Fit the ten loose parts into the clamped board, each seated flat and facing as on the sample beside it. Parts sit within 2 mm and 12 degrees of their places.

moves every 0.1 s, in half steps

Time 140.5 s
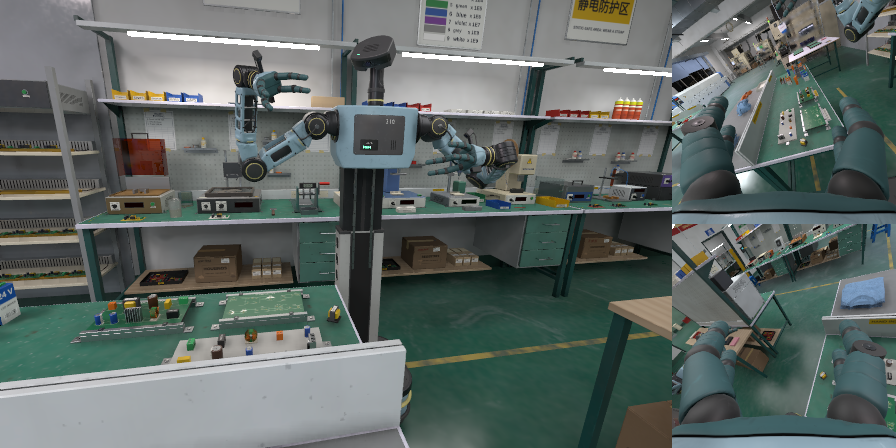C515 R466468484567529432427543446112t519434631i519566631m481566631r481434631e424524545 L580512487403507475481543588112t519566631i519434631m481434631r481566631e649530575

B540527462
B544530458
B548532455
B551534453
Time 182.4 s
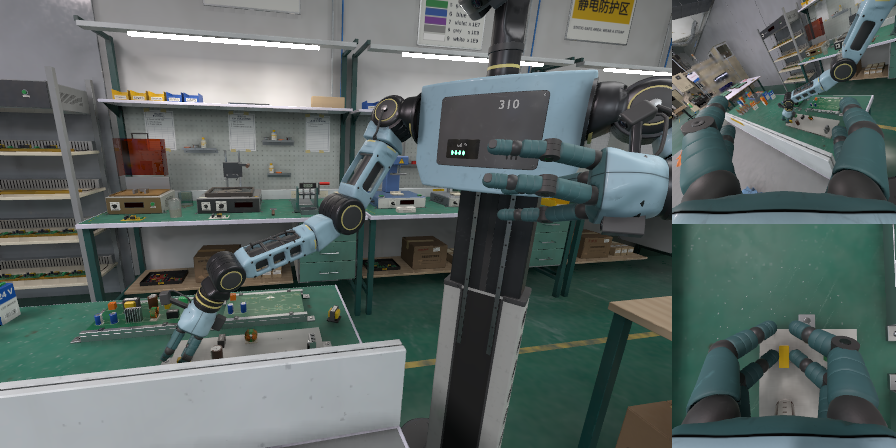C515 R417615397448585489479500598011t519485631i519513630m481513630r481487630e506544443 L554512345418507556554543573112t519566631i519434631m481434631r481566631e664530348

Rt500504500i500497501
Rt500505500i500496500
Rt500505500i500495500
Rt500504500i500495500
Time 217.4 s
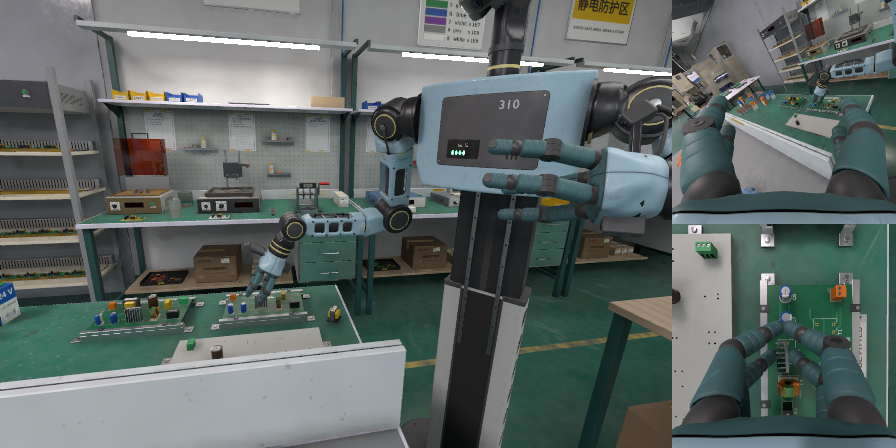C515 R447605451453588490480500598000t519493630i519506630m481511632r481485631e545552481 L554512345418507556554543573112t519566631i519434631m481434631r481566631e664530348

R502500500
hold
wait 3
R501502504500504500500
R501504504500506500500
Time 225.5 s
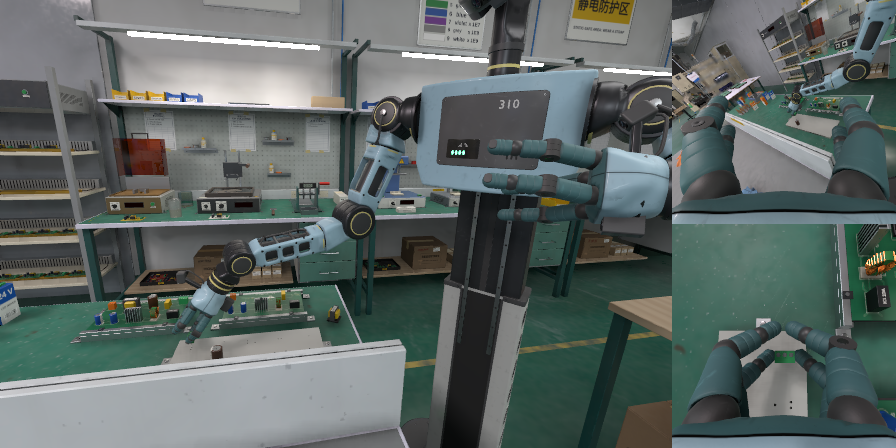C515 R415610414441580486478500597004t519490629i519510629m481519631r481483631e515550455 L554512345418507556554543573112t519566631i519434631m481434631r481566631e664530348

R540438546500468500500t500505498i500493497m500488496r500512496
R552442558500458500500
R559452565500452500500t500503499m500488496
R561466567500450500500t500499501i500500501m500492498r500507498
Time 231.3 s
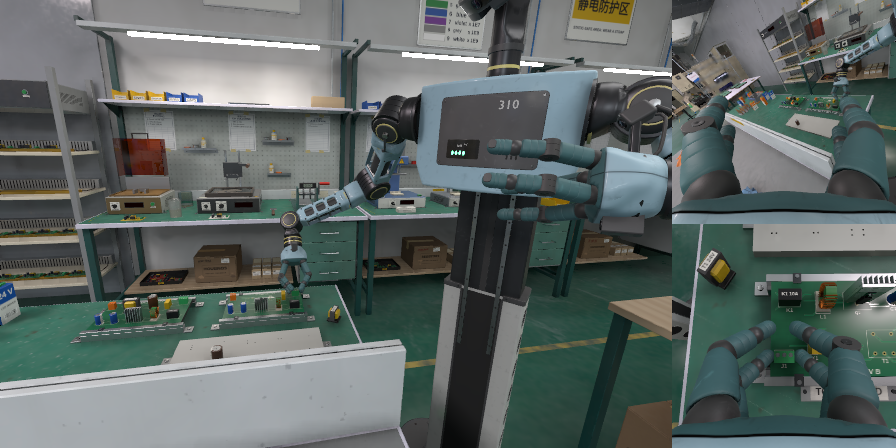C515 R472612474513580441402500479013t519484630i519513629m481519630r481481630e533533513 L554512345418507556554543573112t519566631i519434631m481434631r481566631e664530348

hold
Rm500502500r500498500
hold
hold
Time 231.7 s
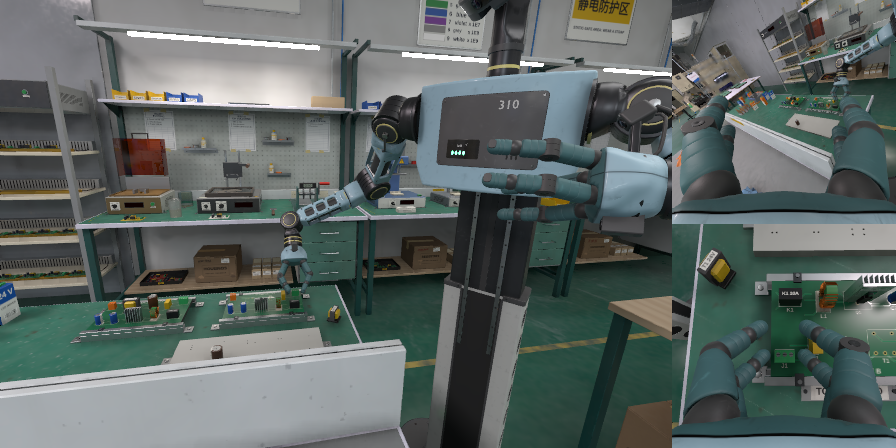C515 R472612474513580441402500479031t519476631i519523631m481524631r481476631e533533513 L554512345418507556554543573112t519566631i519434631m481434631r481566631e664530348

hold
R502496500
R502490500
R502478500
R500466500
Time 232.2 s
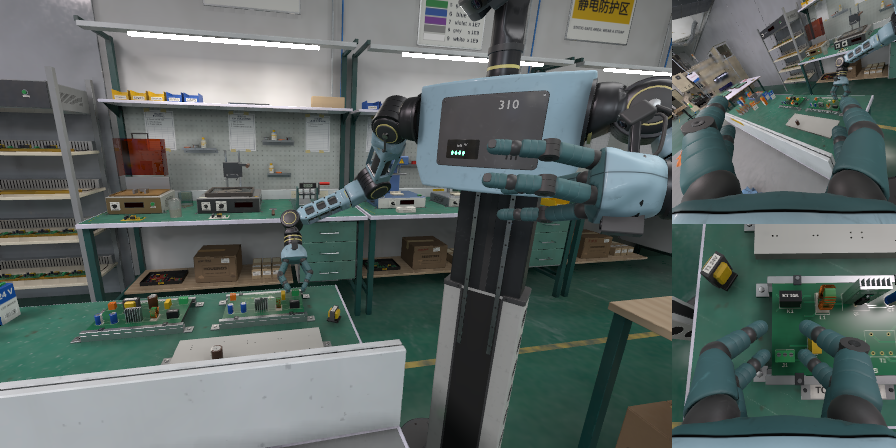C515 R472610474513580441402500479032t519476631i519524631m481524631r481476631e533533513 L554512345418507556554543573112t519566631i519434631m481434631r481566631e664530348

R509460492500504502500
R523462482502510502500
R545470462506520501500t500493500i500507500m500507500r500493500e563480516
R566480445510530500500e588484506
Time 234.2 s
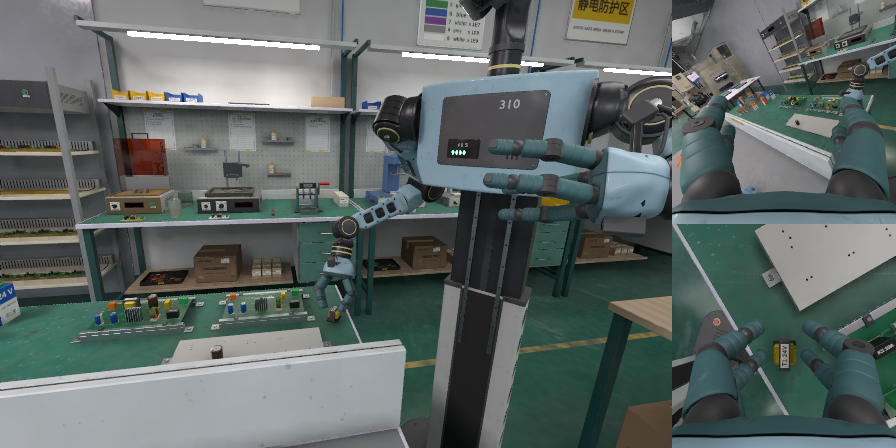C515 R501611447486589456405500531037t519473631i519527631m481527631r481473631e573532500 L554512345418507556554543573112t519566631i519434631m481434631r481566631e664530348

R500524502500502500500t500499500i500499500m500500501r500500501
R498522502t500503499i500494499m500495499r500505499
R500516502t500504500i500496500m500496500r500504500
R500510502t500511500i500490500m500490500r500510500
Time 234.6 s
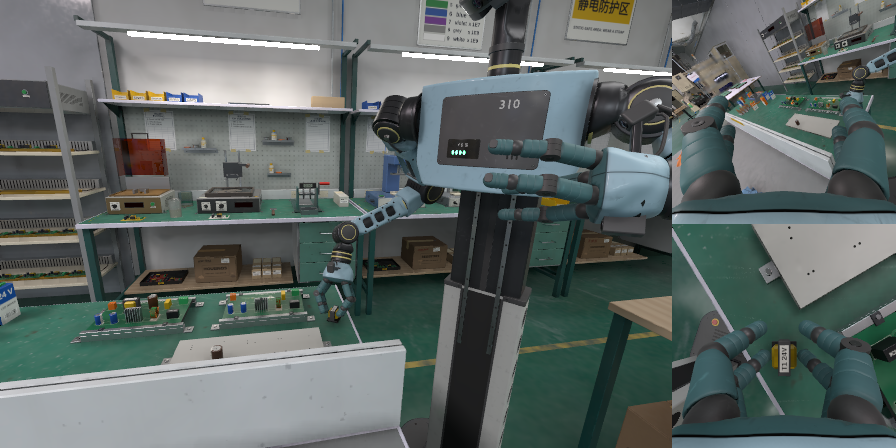C515 R501615447486589456405500531030t519476630i519522630m481523630r481477631e572533500 L554512345418507556554543573112t519566631i519434631m481434631r481566631e664530348

Rt500501500i500498500m500498500r500502500
R500502500t500503499i500493498m500493498r500507498
Rt500503498i500491496m500489496r500511496
Rt500505498i500490496m500488496r500512496
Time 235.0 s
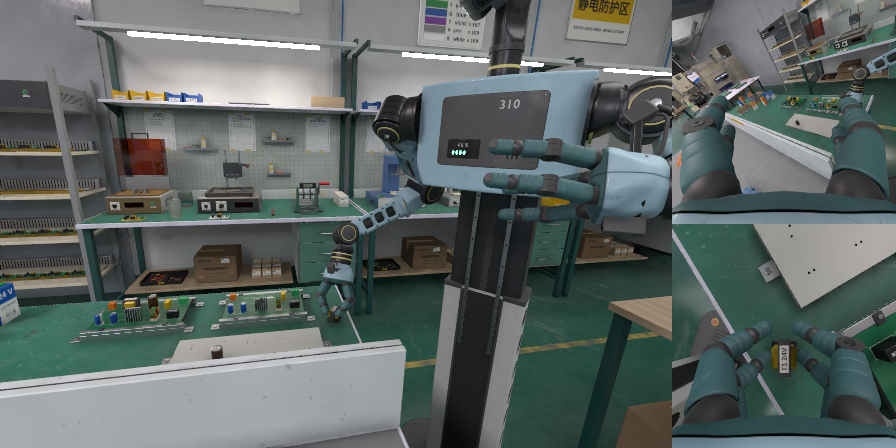C515 R501615447486589456405500531019t519480630i519516629m481521630r481480630e572534499 L554512345418507556554543573112t519566631i519434631m481434631r481566631e664530348

Ri500493498
hold
Ri500499500
hold
hold
hold
R498502502
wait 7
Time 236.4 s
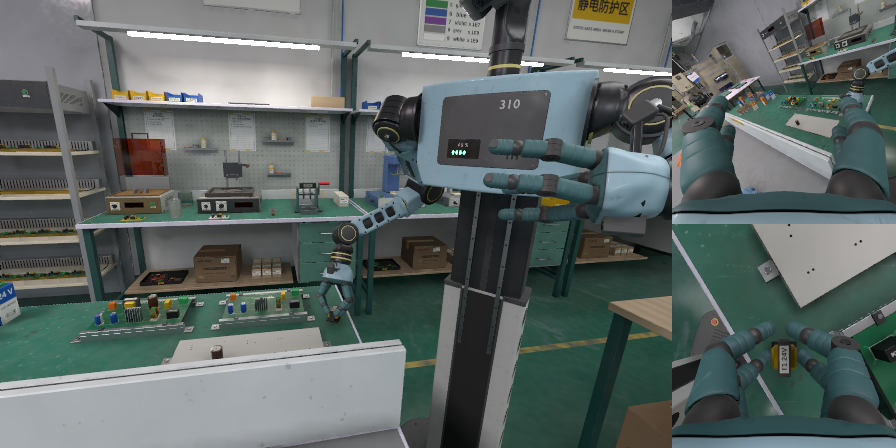C515 R501615447486589456405500531009t519484628i519509627m481520630r481480630e572534499 L554512345418507556554543573112t519566631i519434631m481434631r481566631e664530348

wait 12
R500494502
R498486502
R485472505500506500500
R469460509500514500500
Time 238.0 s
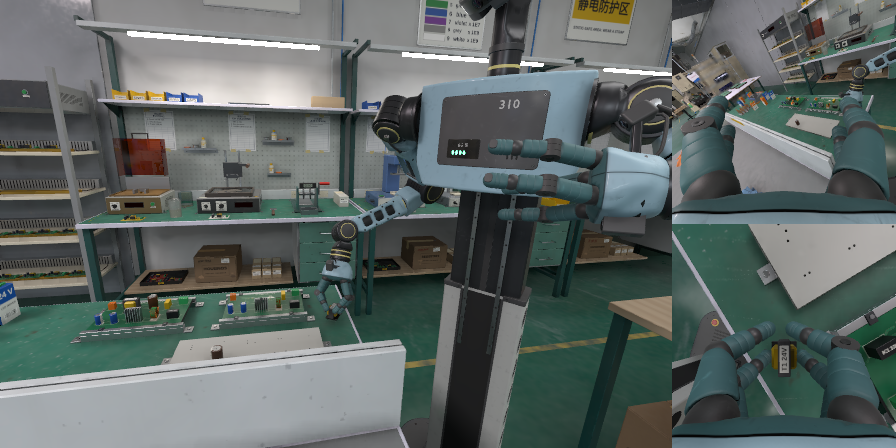C515 R500613448485589457406500533009t519484628i519509627m481520630r481480630e572533500 L554512345418507556554543573112t519566631i519434631m481434631r481566631e664530348

R446446515500526500500
R426438520500536500500
R410438523500542500500
R403444524500544500500
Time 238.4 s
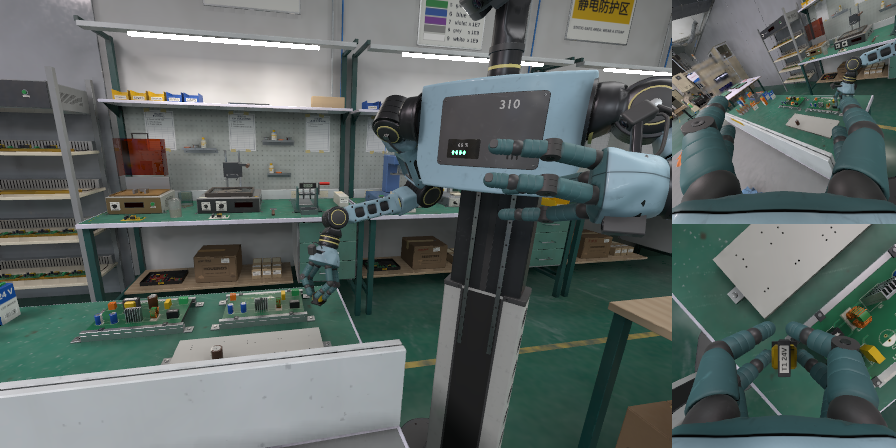C515 R487603451477589461414500551009t519484628i519509627m481520630r481480630e571536498 L554512345418507556554543573112t519566631i519434631m481434631r481566631e664530348

R401460526500546500500
R399472526498546502500
R399486528500548502500
R399494528500548502500
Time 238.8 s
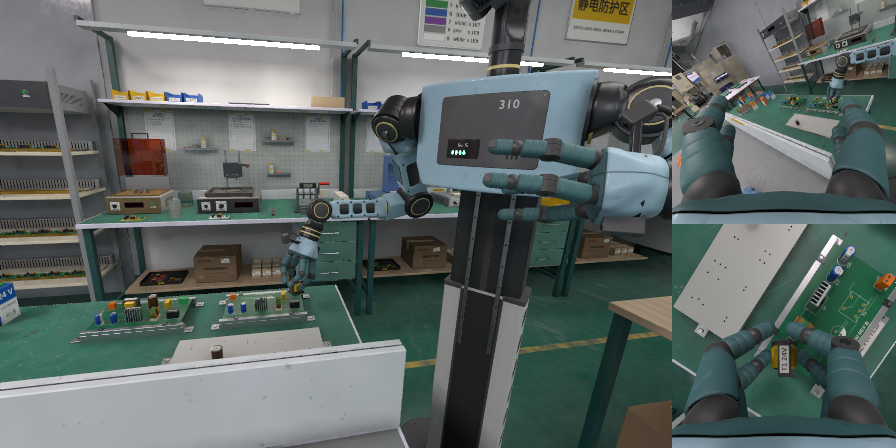C515 R470598456467589468431501572009t519484628i519509627m481520630r481480630e563543493 L554512345418507556554543573112t519566631i519434631m481434631r481566631e664530348

R401498528500548502500
R401500528500546502500
R403504528500546500500
R403510528500546500500
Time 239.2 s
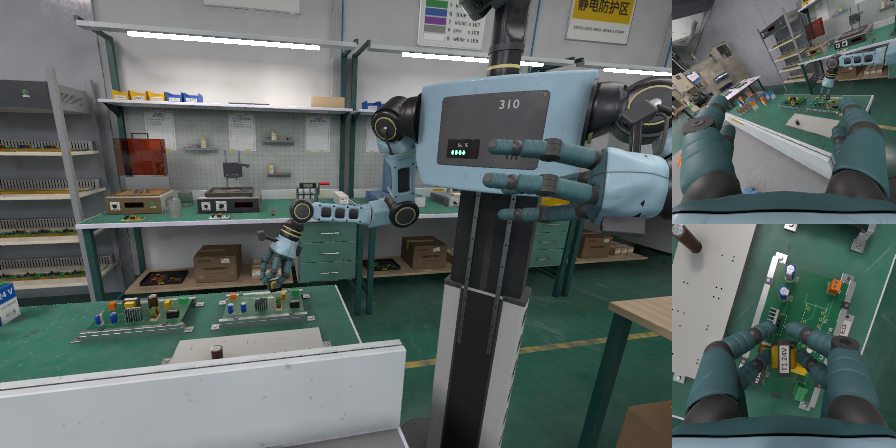C515 R453599461460589478453501588009t519484628i519509627m481520630r481480630e552549487 L554512345418507556554543573112t519566631i519434631m481434631r481566631e664530348

R409524525502544500500
R415534524502542502500
R432540519502534502500
R448538516500526502500
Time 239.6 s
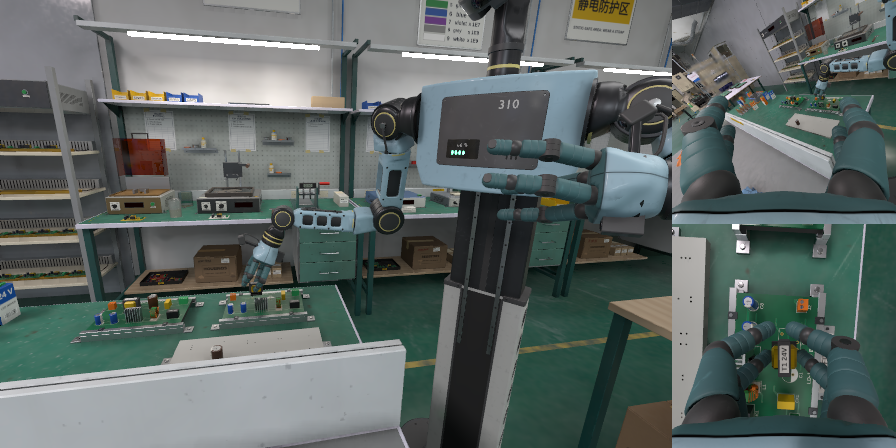C515 R439604464456589488475501597009t519484628i519509627m481520630r481480630e540553480 L554512345418507556554543573112t519566631i519434631m481434631r481566631e664530348

R471532511
R487522506
R498512502502502502500
hold
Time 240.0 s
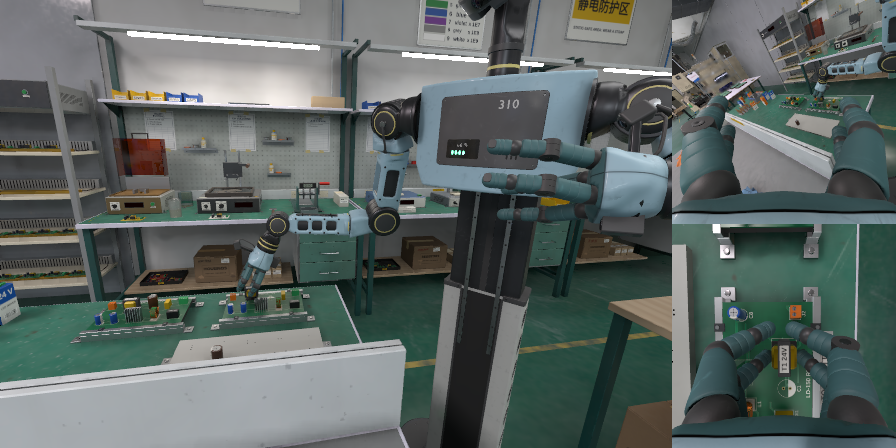C515 R436608466455589490479500598009t519484628i519509627m481520630r481480630e537553478 L554512345418507556554543573112t519566631i519434631m481434631r481566631e664530348

hold
hold
hold
hold
hold
hold
R502498502
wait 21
R500500502
R500502502
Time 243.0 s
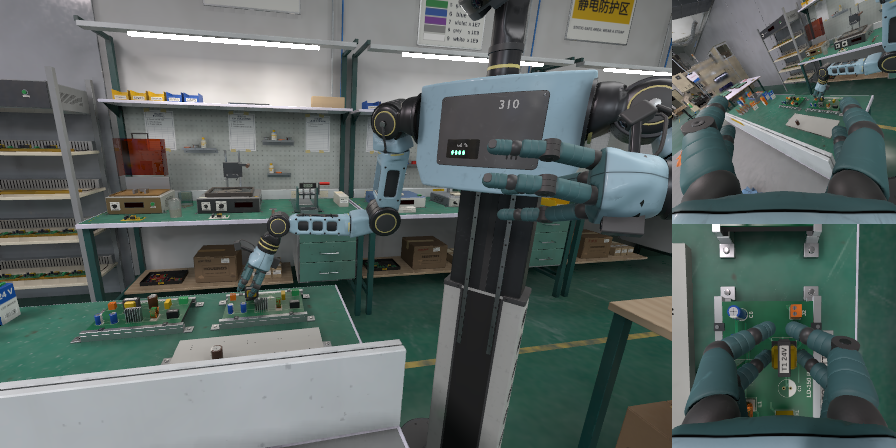C515 R436608465455589490479500598009t519484628i519509627m481520630r481480630e537553477 L554512345418507556554543573112t519566631i519434631m481434631r481566631e664530348

R500504502
R502506502
R502506500
hold
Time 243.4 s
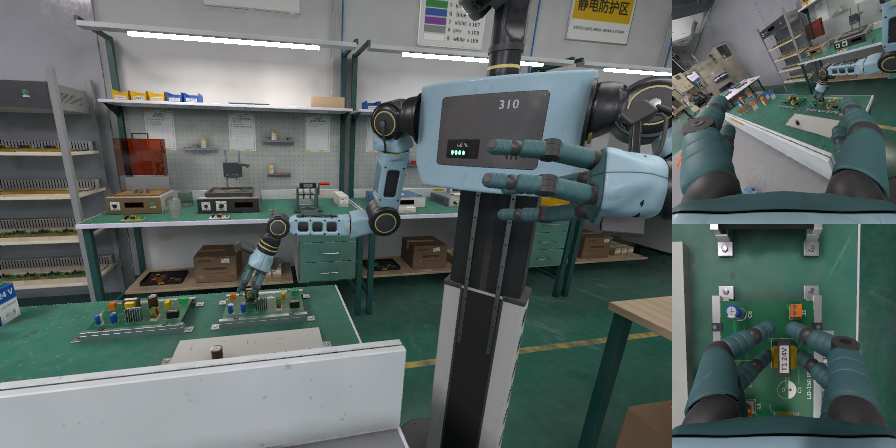C515 R436609465455589490479500598009t519484628i519509627m481520630r481480630e537553477 L554512345418507556554543573112t519566631i519434631m481434631r481566631e664530348

hold
hold
hold
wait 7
R502502502
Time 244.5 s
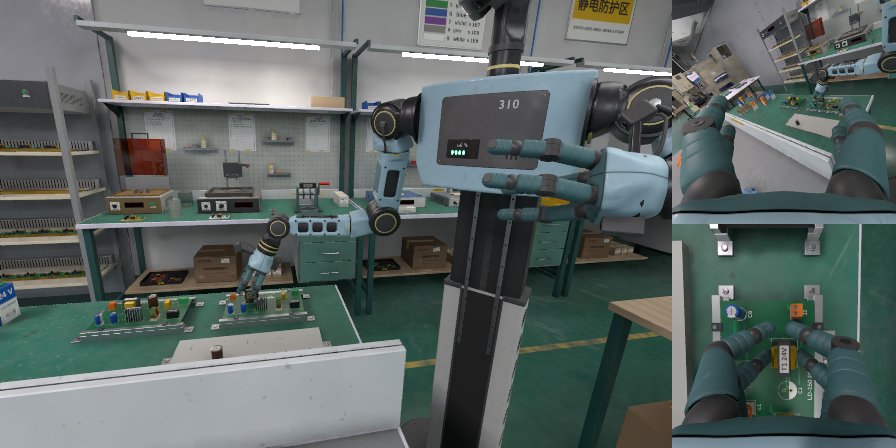C515 R436610465455589490479500598009t519484628i519509627m481520630r481480630e537553477 L554512345418507556554543573112t519566631i519434631m481434631r481566631e664530348

R502506502
Rt500498501i500504501m500493498r500507498
Rt500493502i500511503m500501500r500499500
Rt500490503i500516504m500506501r500494501
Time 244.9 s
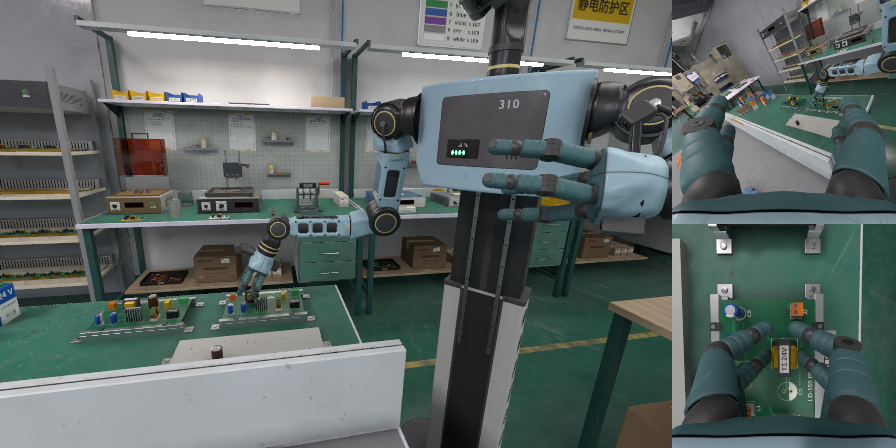C515 R436610465455589490479500598014t519482629i519512628m481521630r481479630e537554477 L554512345418507556554543573112t519566631i519434631m481434631r481566631e664530348

Ri500514503m500506501r500494501
Rt500495501m500506501r500494501
R500500502m500503500r500497500
Rm500501500
hold
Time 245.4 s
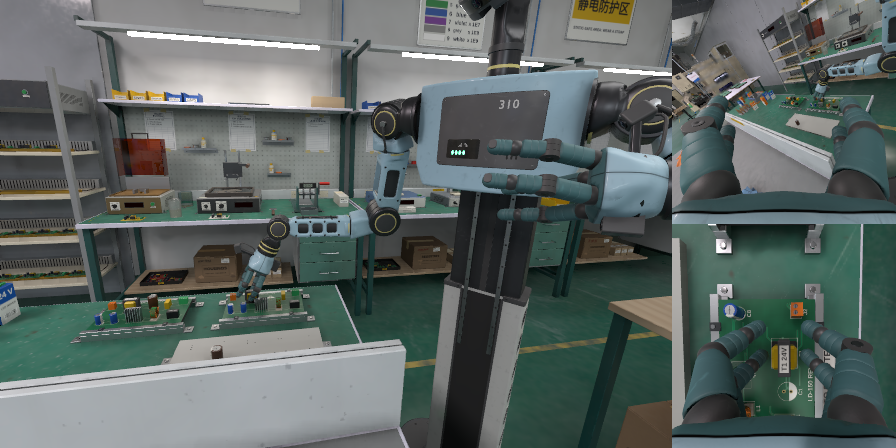C515 R436610465455589490479500598036t519473631i519526631m481527631r481473631e537554477 L554512345418507556554543573112t519566631i519434631m481434631r481566631e664530348

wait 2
R502492502
R502484502
R502472502
R502460498
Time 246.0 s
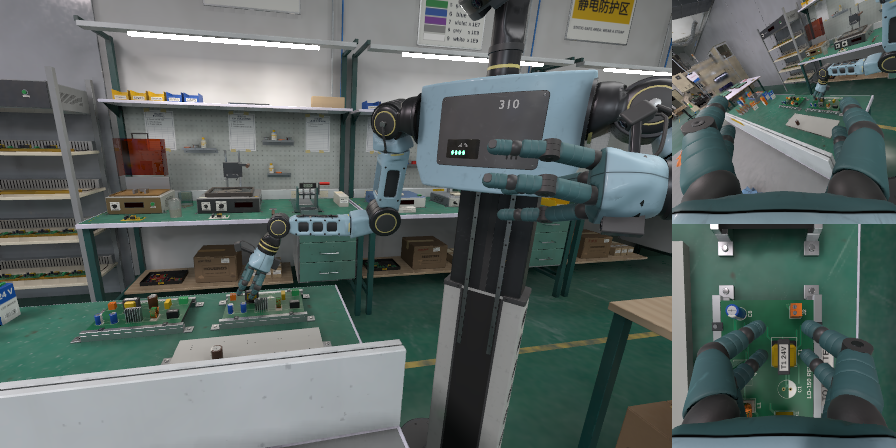C515 R436609465455589491479500598036t519473631i519526631m481527631r481473631e537553477 L554512345418507556554543573112t519566631i519434631m481434631r481566631e664530348

R499458480500494500500
R499460456500486500500e493498505
R498470423498474502500e488500500
R500478399498464502500
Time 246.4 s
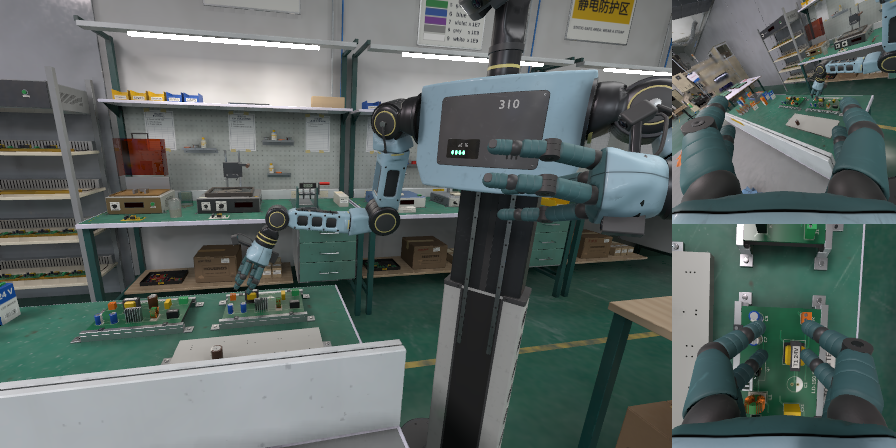C515 R436602459455589488473500596036t519473631i519526631m481527631r481473631e536553478 L554512345418507556554543573112t519566631i519434631m481434631r481566631e664530348

R501488378497458505500
R501494368497454505500
R500498364497452505500
R500502364496452503500
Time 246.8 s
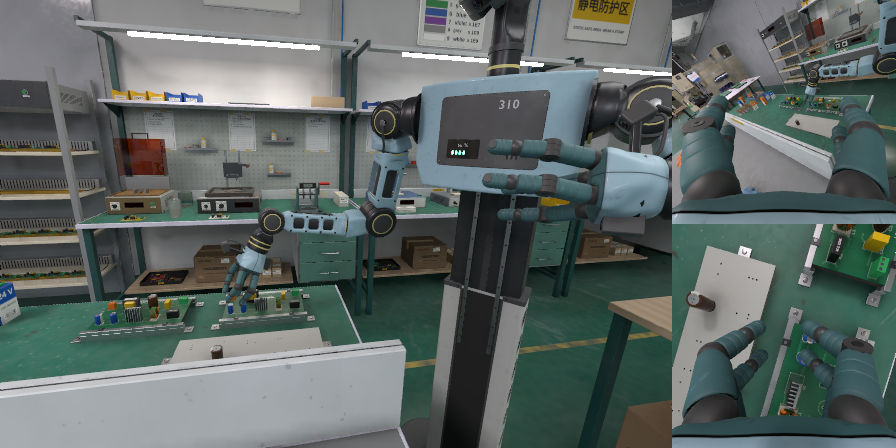C515 R436600437458587475449500586036t519473631i519526631m481527631r481473631e532554474 L554512345418507556554543573112t519566631i519434631m481434631r481566631e664530348

R500508364496452503500
R501514366496452503500
R500520372496454503500
R501524382496458503500
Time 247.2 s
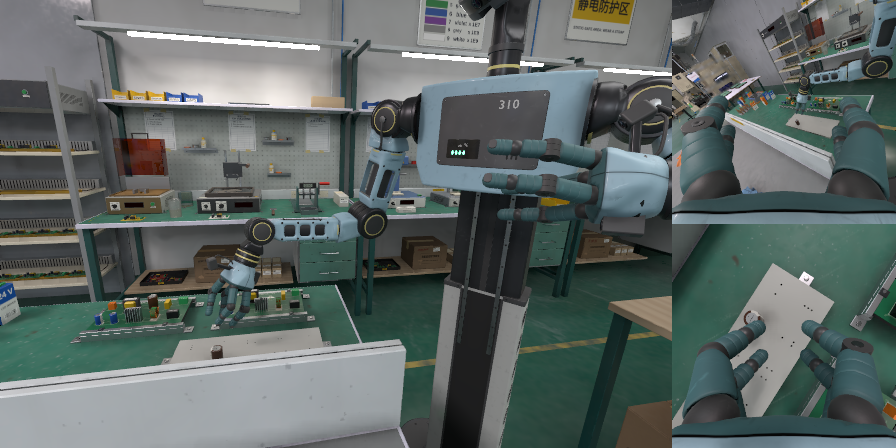C515 R435603414465586464427500569036t519473631i519526631m481527631r481473631e523553467 L554512345418507556554543573112t519566631i519434631m481434631r481566631e664530348

R501524405496466503500
R502518427496474503500
R501510457
hold
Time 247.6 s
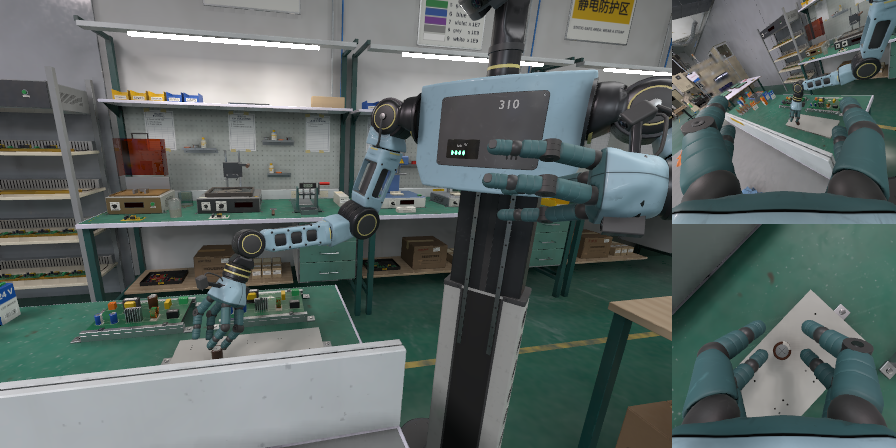C515 R436606399471586457417499555036t519473631i519526631m481527631r481473631e518552461 L554512345418507556554543573112t519566631i519434631m481434631r481566631e664530348

R501500496498498500500
hold
hold
hold
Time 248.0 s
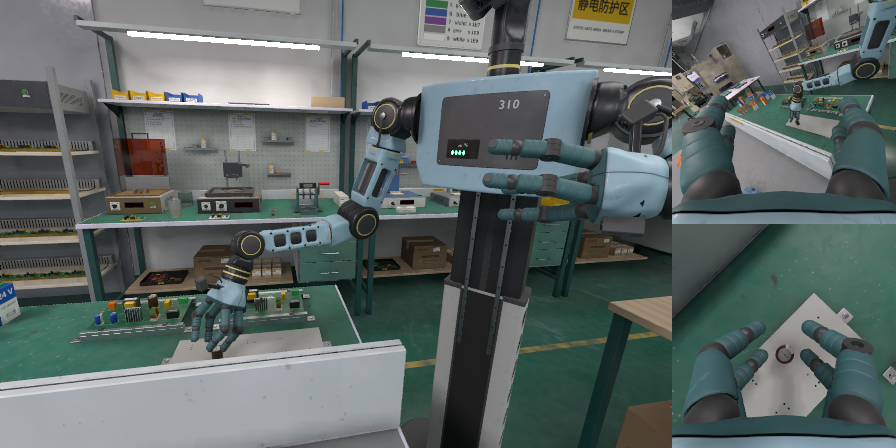C515 R436606399471585456416500555036t519473631i519526631m481527631r481473631e517552461 L554512345418507556554543573112t519566631i519434631m481434631r481566631e664530348

R500512502t500503499i500497499m500496499r500503499
R500524502t500506498i500491498m500491498r500509498
R500528502t500502500i500497500m500497500r500503500
R502524502t500504499i500493499m500493499r500507499
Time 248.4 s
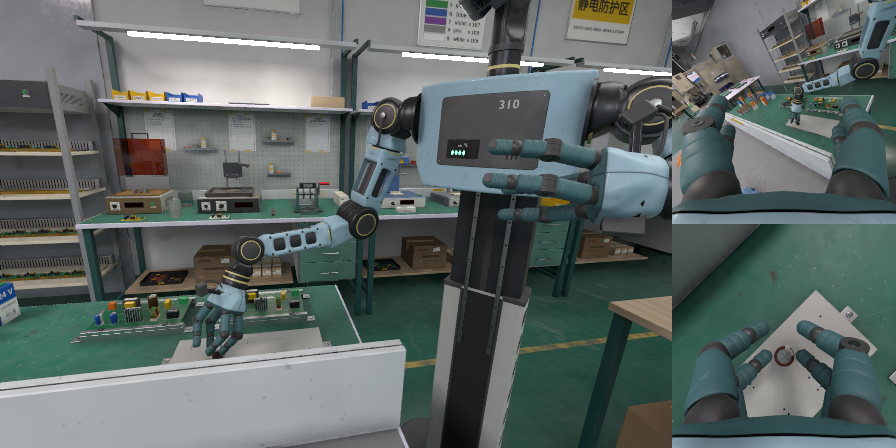C515 R435610399471585456416500555028t519477630i519521630m481522630r481478630e517552461 L554512345418507556554543573112t519566631i519434631m481434631r481566631e664530348

R502516502t500508501i500493501m500493501r500507501
R502510502t500501500i500499500m500498500r500502500
Rt500503500i500495499m500495499r500505499
Rt500503498i500492497m500490496r500510496
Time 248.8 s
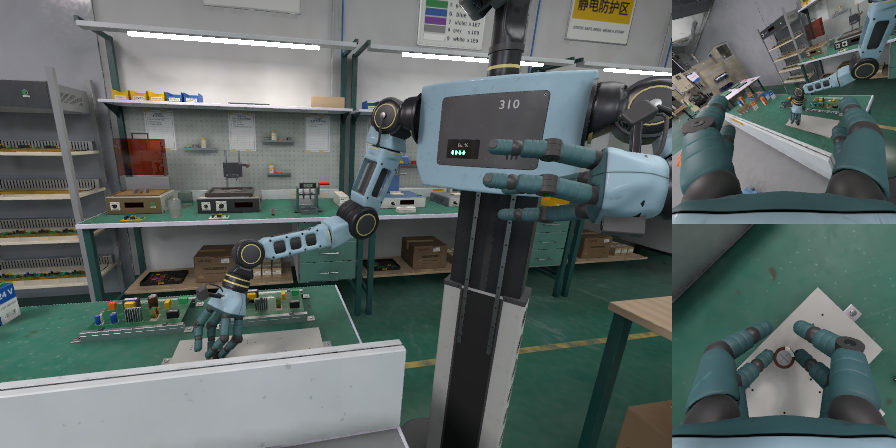C515 R436612399471585456416500555021t519481631i519517630m481519631r481481631e517552460 L554512345418507556554543573112t519566631i519434631m481434631r481566631e664530348

Rt500505498i500491497
Rt500507498i500491497m500487496r500513496
hold
hold
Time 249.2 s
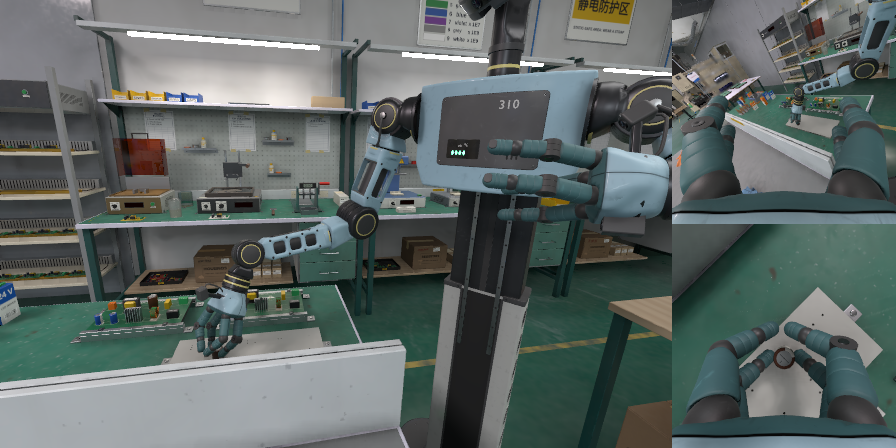C515 R436612399471585456416500555004t519487628i519508627m481518630r481482630e517552460 L554512345418507556554543573112t519566631i519434631m481434631r481566631e664530348

Rt500501500
Rr500512496
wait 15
R500496502
R500490502
R500482502
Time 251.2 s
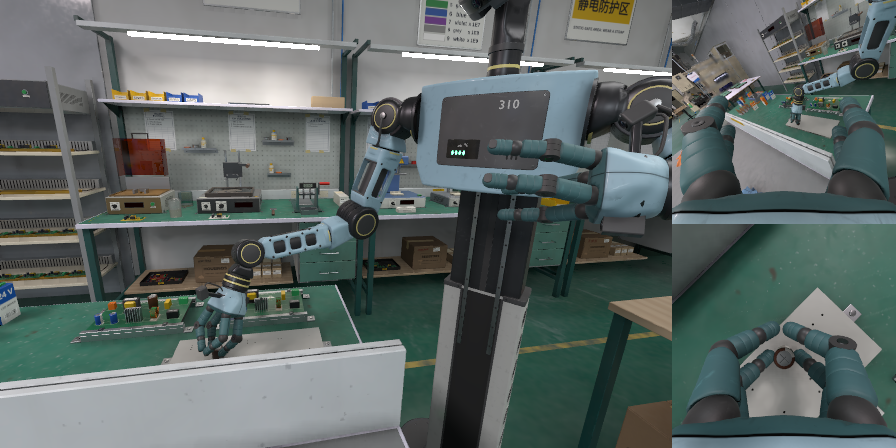C515 R436611399471585456416500555002t519488628i519507627m481518630r481482630e517552460 L554512345418507556554543573112t519566631i519434631m481434631r481566631e664530348

R501470504
R504456512500508500500
R506444525500516500500
R509436543500528500500
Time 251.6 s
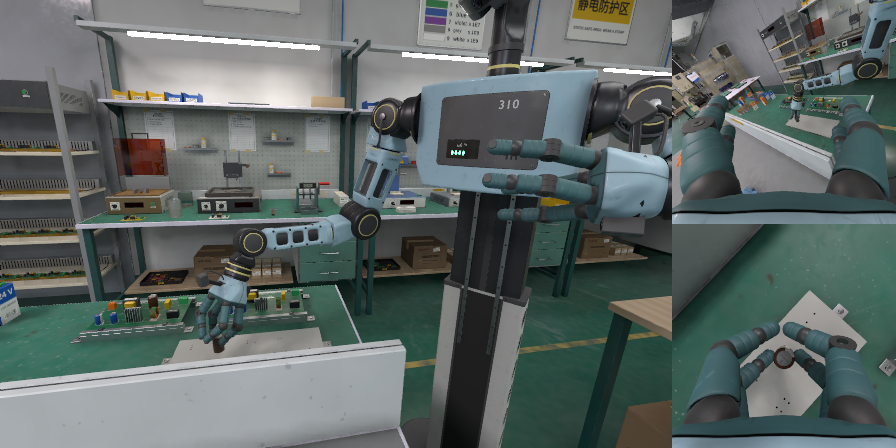C515 R436605400470585457418500558002t519488628i519507627m481518630r481482630e519552462 L554512345418507556554543573112t519566631i519434631m481434631r481566631e664530348

R512436561500536500500
R513444571500544500500
R514454577500548500500
R515468581500550500500e551508514
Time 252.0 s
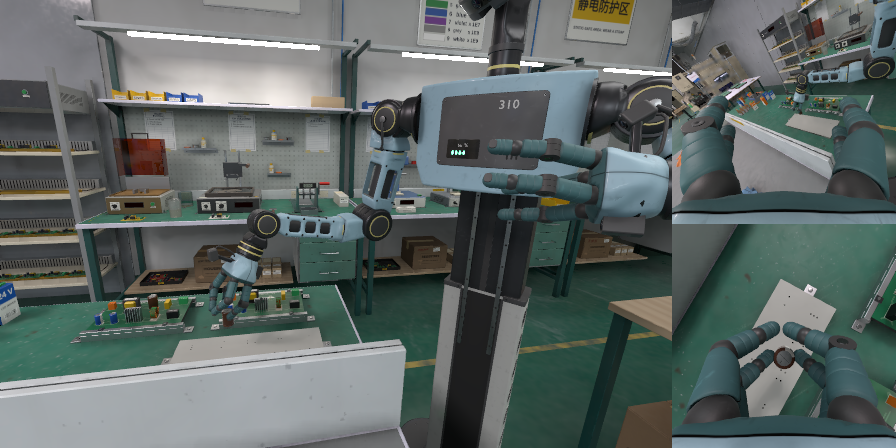C515 R438594413459585467437500577002t519488628i519507627m481518630r481482630e527554465 L554512345418507556554543573112t519566631i519434631m481434631r481566631e664530348

R515480581500552500500e550506510
R515490581500552500500
R515496581500552500500
R515500581500550500500
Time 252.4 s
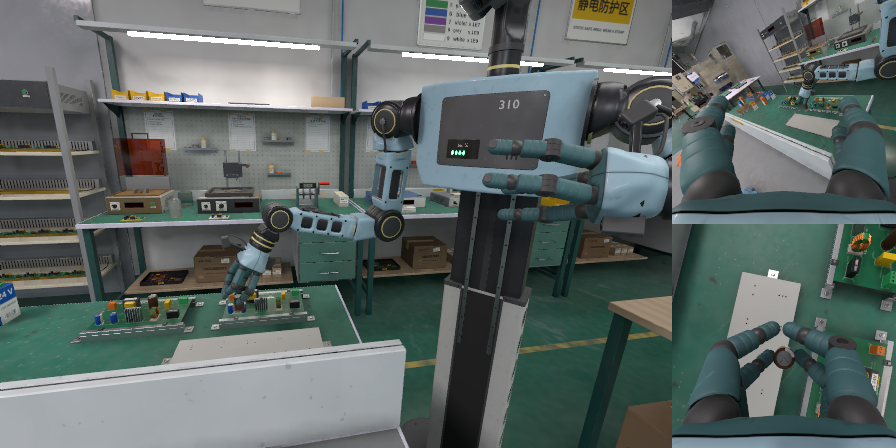C515 R440592427451585480462500593002t519488628i519507627m481518630r481482630e536555467 L554512345418507556554543573112t519566631i519434631m481434631r481566631e664530348

R517500582500550500500
R517502582500550500500
R517500582502552500500
R517500580502552500500
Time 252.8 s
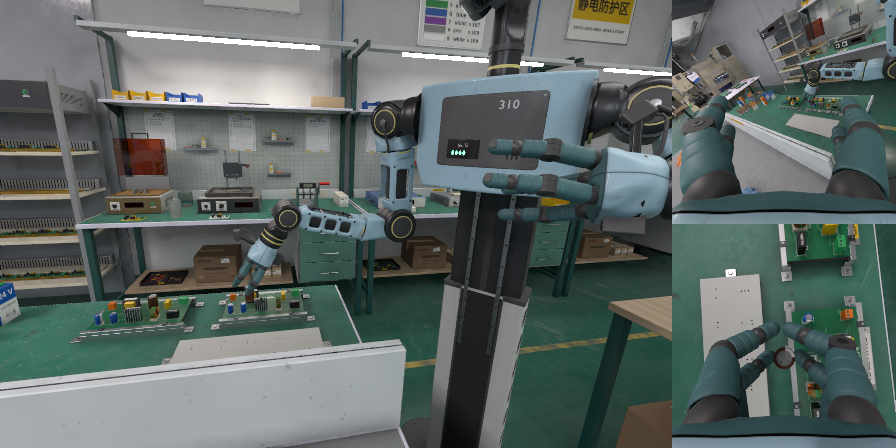C515 R442592439448585493487501599002t519488628i519507627m481518630r481482630e544555465 L554512345418507556554543573112t519566631i519434631m481434631r481566631e664530348

R517502580502552500500
R517504580500550500500e524496486
R519510582500550500500e519496493
R519518582500550500500e512498510
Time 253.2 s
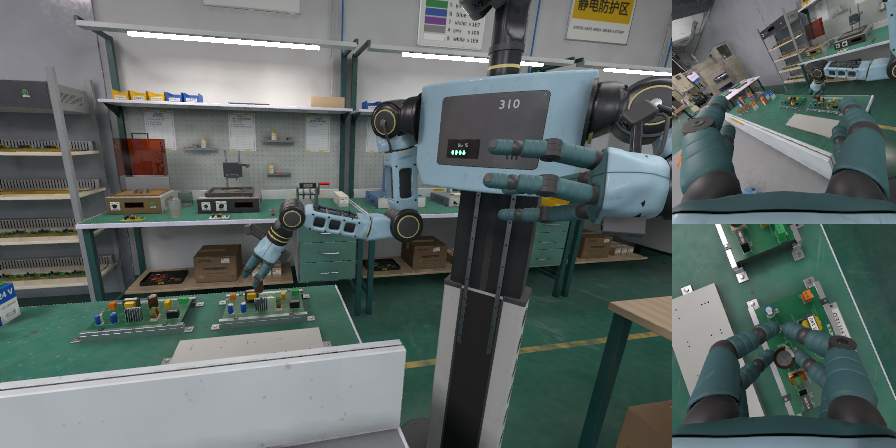C515 R446593454448585510520501598002t519488628i519507627m481518631r481482630e548554462 L554512345418507556554543573112t519566631i519434631m481434631r481566631e664530348

R519528582502550500500e508498513
R516540576502548500500e505500505
R515548570500544500500e503500495
R513548557500536500500
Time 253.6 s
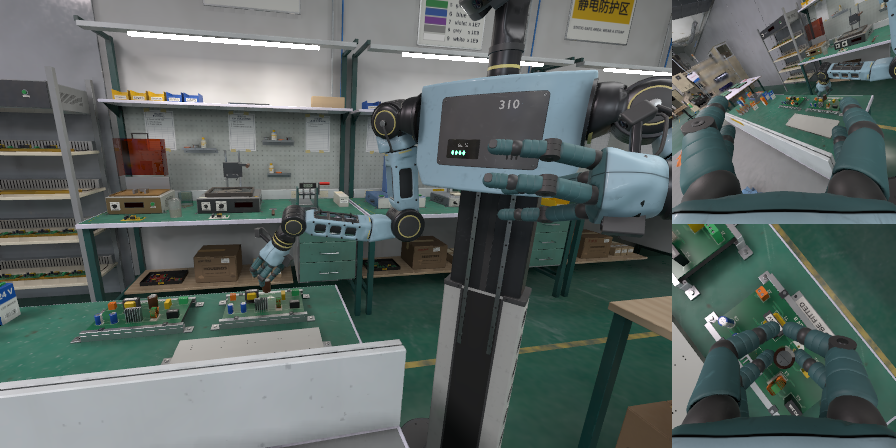C515 R449600467453585524546500589002t519488628i519507627m481518630r481482630e550554464 L554512345418507556554543573112t519566631i519434631m481434631r481566631e664530348

R511542543500528500500
R508532527
R504522514500508500500
hold
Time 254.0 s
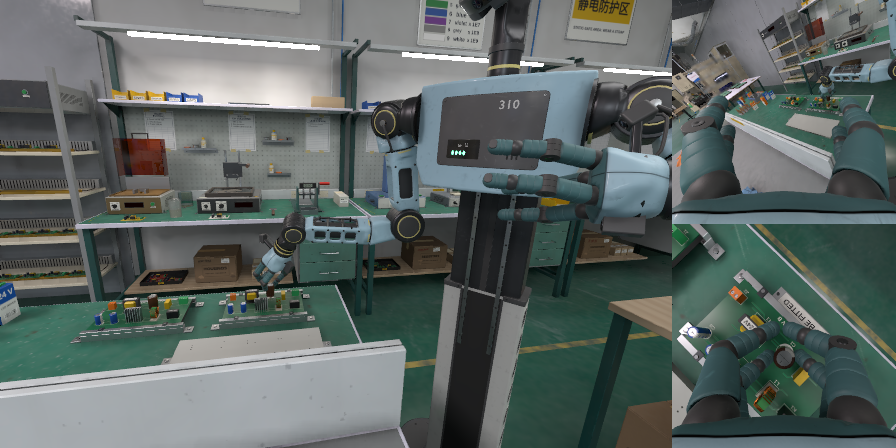C515 R450605472456585528554500584002t519488628i519507627m481518631r481482630e550554462 L554512345418507556554543573112t519566631i519434631m481434631r481566631e664530348

hold
hold
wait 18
R500502502
hold
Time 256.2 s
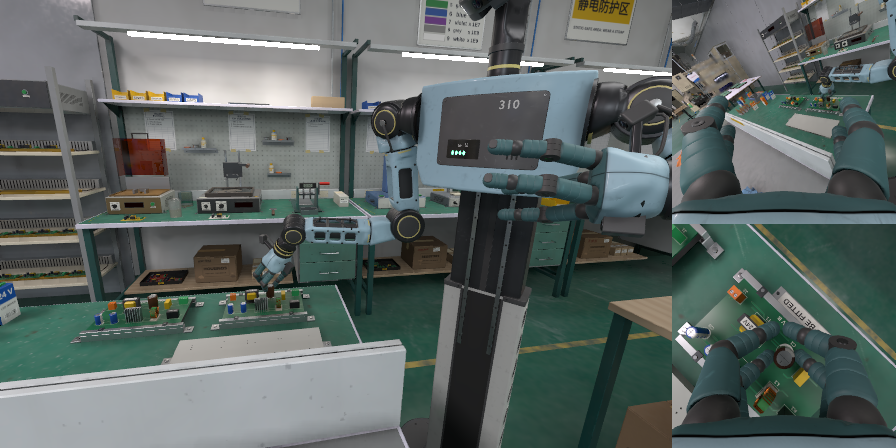C515 R450606472456585528554500584002t519488628i519507627m481518630r481482630e550554462 L554512345418507556554543573112t519566631i519434631m481434631r481566631e664530348

R498504502
R500504502500498500500
R500506502
R500506502
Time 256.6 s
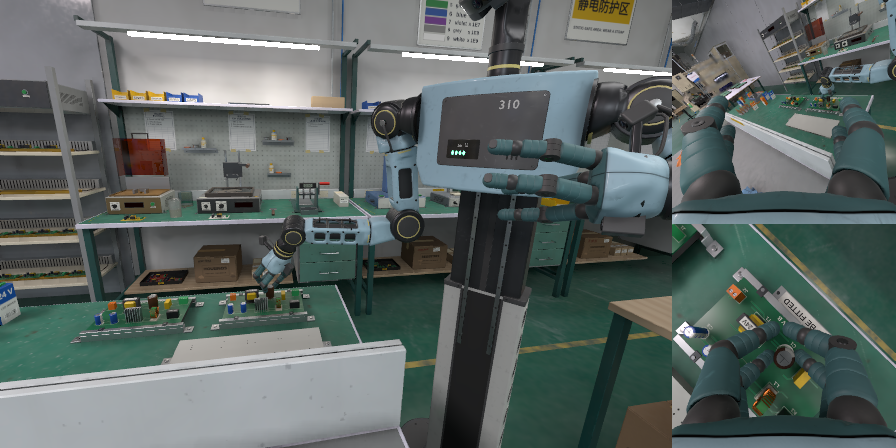C515 R450607472456585528554500584002t519488628i519507627m481518630r481482630e550554462 L554512345418507556554543573112t519566631i519434631m481434631r481566631e664530348

hold
hold
hold
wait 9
R500504502
